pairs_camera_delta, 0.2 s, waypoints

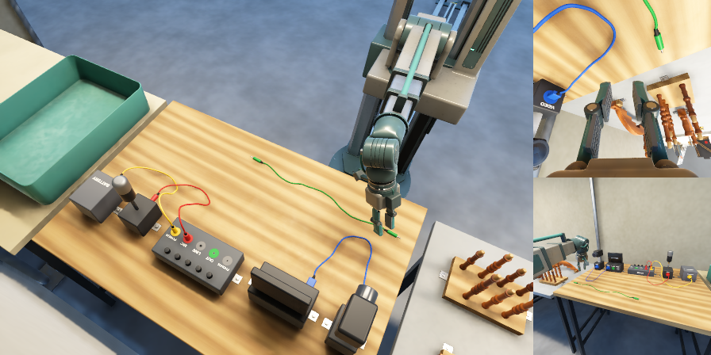R 312 129 927, 21 81 54, 87 -41 28, 27. Base. Camera 954, -1 -56 -83

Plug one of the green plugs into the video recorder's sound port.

position x=+40 y=-5 z=+27 rotation rx=+0.3 ry=-6.9 rz=-10.4 | base forward=+0 left=+0 turn_left=+0.0
